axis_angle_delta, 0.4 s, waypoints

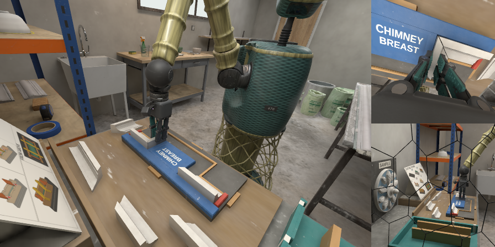R 527 -479 84, 0 0 -100, -56 -83 0, 14. Camera 1048 -313 447, -86 -11 -49, -18 98 8

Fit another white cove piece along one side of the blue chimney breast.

position: 0.0 0.1 -0.2; rotation: 0.76 -0.65 0.01 0.4; gripper: 3.6
